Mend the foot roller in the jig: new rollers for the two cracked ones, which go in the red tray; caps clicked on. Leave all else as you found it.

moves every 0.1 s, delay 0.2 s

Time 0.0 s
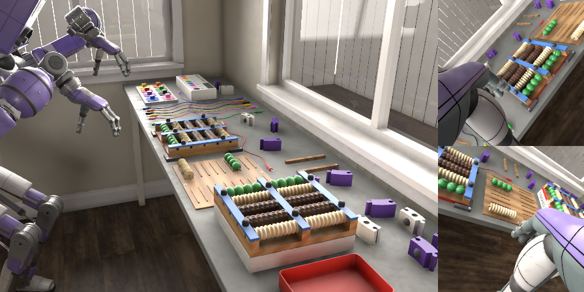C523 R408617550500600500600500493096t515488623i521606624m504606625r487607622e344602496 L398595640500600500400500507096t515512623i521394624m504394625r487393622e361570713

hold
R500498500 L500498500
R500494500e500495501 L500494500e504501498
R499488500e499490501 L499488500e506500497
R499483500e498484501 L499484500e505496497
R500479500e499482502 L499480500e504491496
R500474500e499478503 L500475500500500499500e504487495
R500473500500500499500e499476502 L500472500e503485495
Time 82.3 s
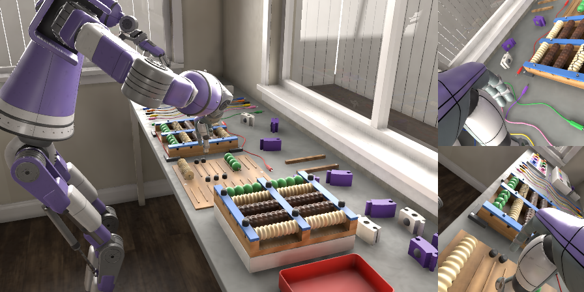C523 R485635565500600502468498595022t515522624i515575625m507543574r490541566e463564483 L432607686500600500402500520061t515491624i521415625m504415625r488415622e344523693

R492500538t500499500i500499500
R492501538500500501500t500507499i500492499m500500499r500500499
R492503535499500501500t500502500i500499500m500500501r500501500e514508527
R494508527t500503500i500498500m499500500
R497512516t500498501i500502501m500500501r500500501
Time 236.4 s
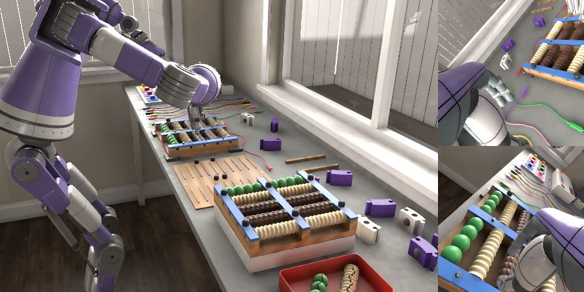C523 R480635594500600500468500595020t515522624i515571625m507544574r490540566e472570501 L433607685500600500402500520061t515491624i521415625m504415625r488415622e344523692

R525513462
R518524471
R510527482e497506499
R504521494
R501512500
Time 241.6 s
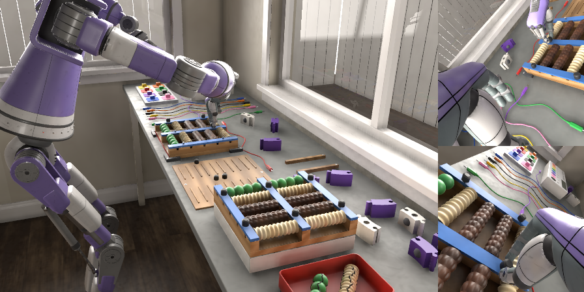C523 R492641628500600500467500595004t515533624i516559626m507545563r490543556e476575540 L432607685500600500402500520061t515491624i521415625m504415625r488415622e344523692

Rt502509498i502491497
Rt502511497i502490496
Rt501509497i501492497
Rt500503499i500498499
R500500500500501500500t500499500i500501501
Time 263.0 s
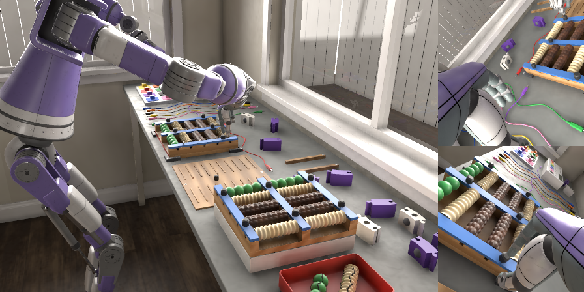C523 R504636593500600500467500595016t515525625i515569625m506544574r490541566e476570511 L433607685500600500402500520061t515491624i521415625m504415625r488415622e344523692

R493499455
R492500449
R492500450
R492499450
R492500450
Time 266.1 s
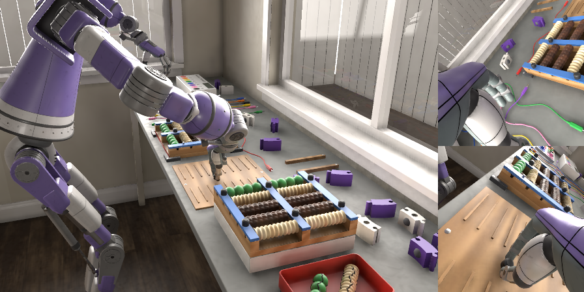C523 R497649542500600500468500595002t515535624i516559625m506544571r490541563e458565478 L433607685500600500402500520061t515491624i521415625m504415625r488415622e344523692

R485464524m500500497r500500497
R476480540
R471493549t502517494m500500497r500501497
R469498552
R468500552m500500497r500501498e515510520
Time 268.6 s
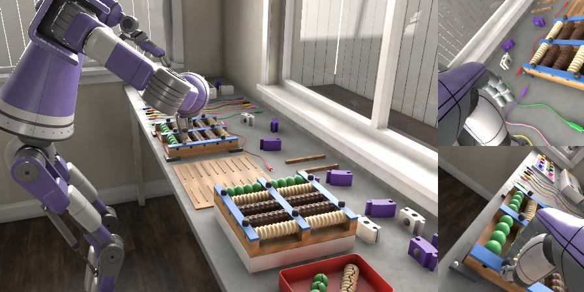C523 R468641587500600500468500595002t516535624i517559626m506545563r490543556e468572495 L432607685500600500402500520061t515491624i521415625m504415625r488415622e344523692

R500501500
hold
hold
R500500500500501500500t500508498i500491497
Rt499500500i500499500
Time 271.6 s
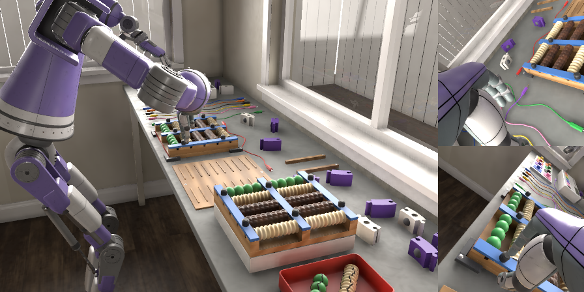C523 R470636582500600500468500595016t516526625i514571627m507544574r490540566e467569490 L432607685500600500402500520061t515491624i521415625m504415625r488415622e344523692

R500499500i500499499e502496500 Lt500502500i500498500m500498500r500498500
R501489497t500494500i500506500 Lt500508500i500492500m500492500r500492500
R504478493500502500500t500488500i500512500 Lt500513500i500487500m500487500r500487500
R509472484500509500500t500484500i500516500 Lt500517500i500485500m500484500r500487500
R513472475500516500500t500482500i500517500 Lt500513499i500491500m500488500r500487500
R516475468500520500500t500483500i500516500 Li500494499r500492500
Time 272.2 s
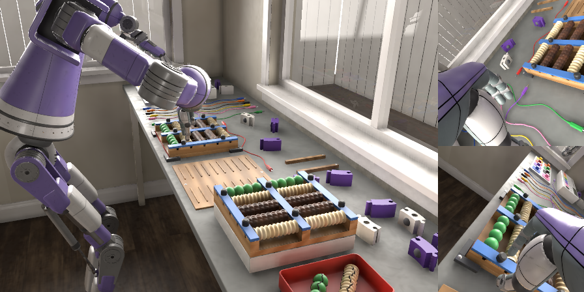C523 R471630580500600500470500595026t515518625i515576626m507544574r490540566e466564486 L433607685500600500402500520081t515501624i521405625m504405626r488405622e344523692

R518478465500521500500
R518480464500520500500
R518481466500519500500
R515484471500516500500
R511488479500513500500
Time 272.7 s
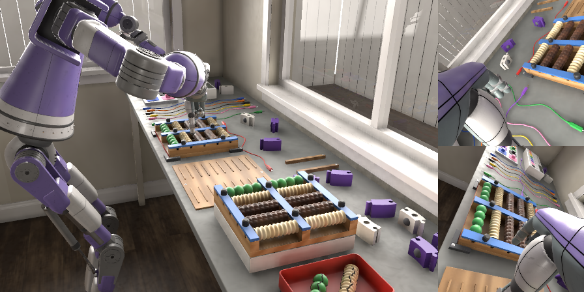C523 R480618563501600500504500600055t515499625i515594626m507544574r490540566e455553471 L433607685500600500402500520096t515511623i521396625m504396626r488395622e344523692

R506494488
hold
hold
hold
hold
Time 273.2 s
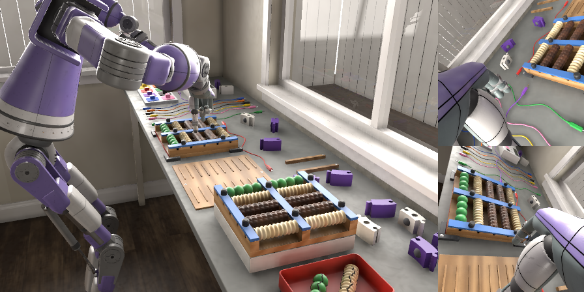C523 R484614556500600500519500598055t515499625i515594626m507544574r490540566e450549467 L432607685500600500402500520096t515511623i521396625m504396626r488395622e344523692

hold
hold
hold
hold
hold
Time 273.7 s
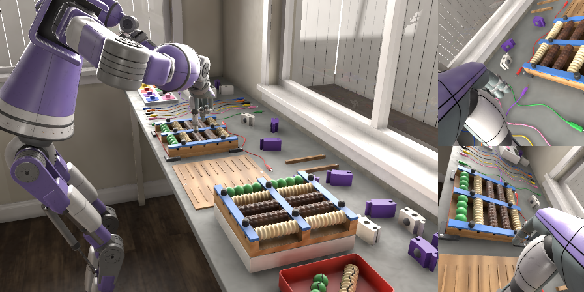C523 R484614556500600500519500598055t515499625i515594626m507544574r490540566e450549467 L433607685500600500402500520096t515511623i521396625m504396626r488395622e344523692

hold
hold
hold
hold
hold
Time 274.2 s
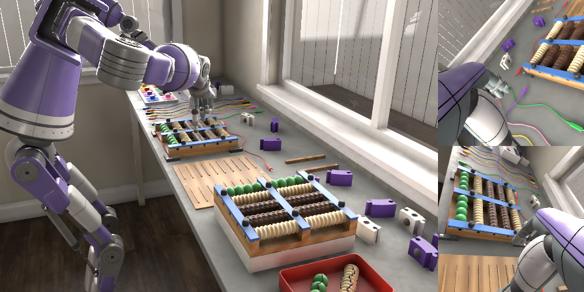C523 R484614556500600500519500598055t515499625i515594626m507544574r490540566e450549467 L432607685500600500402500520096t515511623i521396625m504396626r488395622e344523692

done
